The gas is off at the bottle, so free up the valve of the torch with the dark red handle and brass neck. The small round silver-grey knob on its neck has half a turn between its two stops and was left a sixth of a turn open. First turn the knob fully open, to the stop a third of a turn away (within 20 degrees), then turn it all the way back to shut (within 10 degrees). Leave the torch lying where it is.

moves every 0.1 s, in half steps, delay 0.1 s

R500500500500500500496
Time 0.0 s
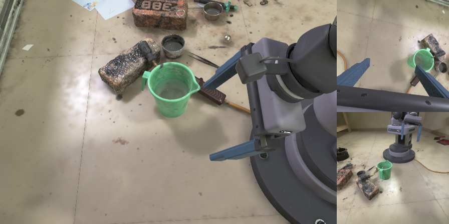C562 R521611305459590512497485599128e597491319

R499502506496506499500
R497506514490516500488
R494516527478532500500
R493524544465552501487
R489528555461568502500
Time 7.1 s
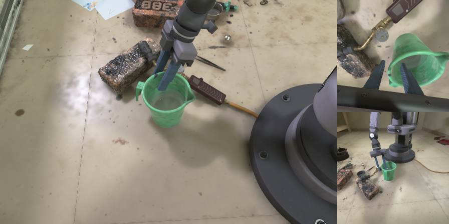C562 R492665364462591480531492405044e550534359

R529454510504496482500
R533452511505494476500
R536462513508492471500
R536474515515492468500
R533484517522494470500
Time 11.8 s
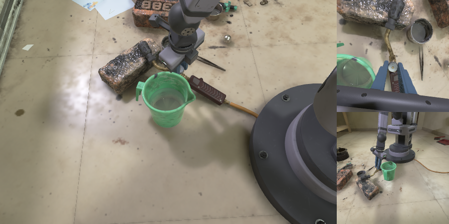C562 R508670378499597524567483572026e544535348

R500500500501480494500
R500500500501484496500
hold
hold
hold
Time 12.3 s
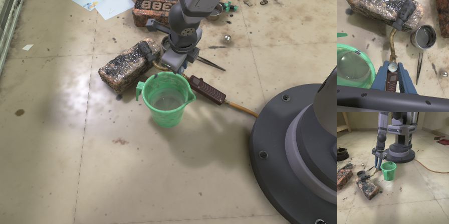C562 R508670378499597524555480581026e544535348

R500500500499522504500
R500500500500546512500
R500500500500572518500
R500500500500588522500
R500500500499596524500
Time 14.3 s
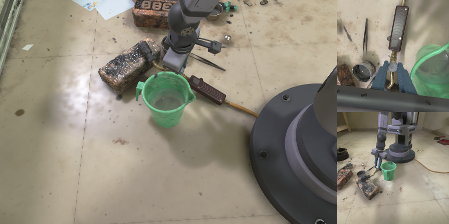C562 R508670378499597524450521416026e544535348

R502500500499522506500
R500502498500514502500
R500500500500508500500
hold
hold
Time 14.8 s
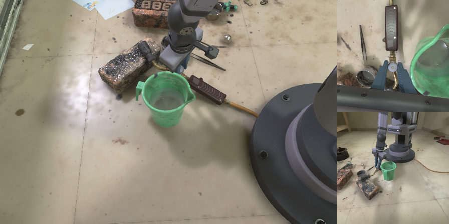C562 R508670378500597523437518425026e544535348

R500500500502500500510
hold
hold
hold
R498498500
R499484496
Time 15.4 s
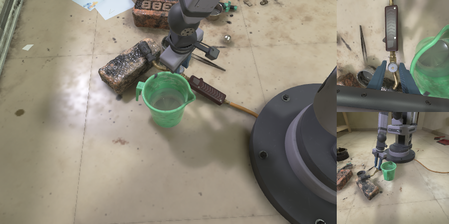C562 R508670378500597524436518425036e544535348

R500464492
R501440486
R502420480
R504410478502498502500
R508412479503498507500
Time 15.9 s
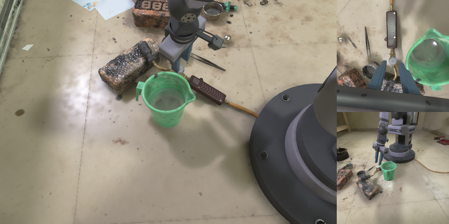C562 R508655375499597525437518425036e548525345

R510420482507496516500
R511434486512496523500
R510460492510496520500
R505484495505498513500
R502496498
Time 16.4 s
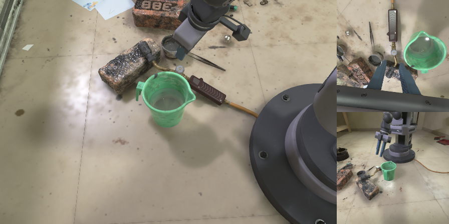C562 R511638371483593531437514424036e562508338

hold
R500500500500500500500
hold
hold
hold
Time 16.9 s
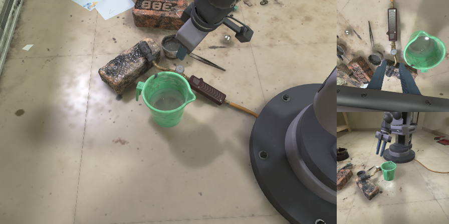C562 R511638371481593532437513424036e563507337

hold
hold
hold
hold
hold
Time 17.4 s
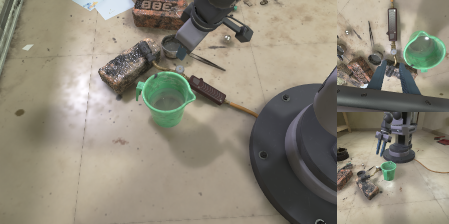C562 R511638371481593532437513424036e563507337

hold
hold
hold
hold
hold
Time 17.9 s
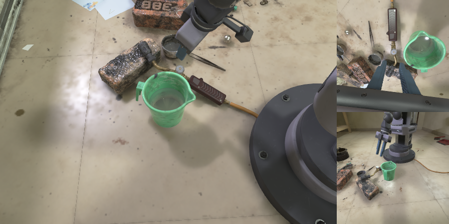C562 R511638371481593532437513424036e563507337

done
